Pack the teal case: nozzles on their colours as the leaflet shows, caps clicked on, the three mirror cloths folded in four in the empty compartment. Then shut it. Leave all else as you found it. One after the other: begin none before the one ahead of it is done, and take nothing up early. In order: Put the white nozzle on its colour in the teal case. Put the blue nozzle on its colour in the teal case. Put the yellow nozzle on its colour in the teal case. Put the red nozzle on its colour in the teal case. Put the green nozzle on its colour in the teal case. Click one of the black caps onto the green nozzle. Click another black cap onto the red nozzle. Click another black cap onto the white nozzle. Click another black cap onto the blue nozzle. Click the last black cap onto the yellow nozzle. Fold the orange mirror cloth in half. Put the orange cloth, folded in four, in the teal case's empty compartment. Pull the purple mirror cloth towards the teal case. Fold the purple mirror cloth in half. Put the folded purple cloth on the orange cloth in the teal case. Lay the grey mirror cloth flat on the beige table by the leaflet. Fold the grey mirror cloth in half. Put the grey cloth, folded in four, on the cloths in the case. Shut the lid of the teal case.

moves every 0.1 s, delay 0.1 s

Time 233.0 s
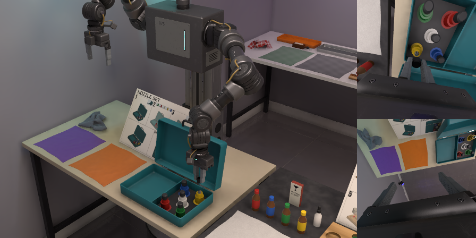C528 R409672708500600500576500435110e417580774 L514776632500600500426500567023e559667644

L500512501
L500514500
L500515500
L500515500
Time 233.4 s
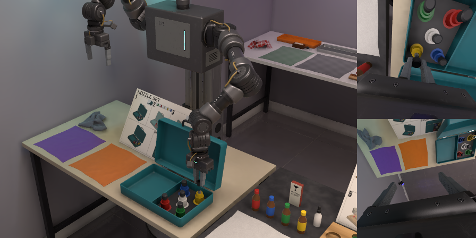C528 R409672708500600500576500435110e417580774 L514781632500600500426500567023e558670644

L500511500
L500507500
L499503500
hold
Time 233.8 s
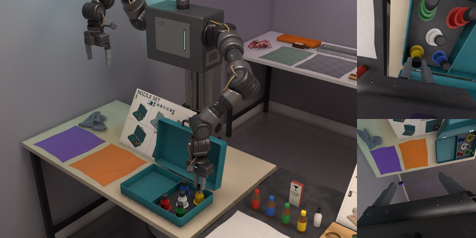C528 R409672708500600500576500435110e417580774 L514786632500600500426500567023e556674645

hold
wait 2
L500502501
L500503501
L500503500
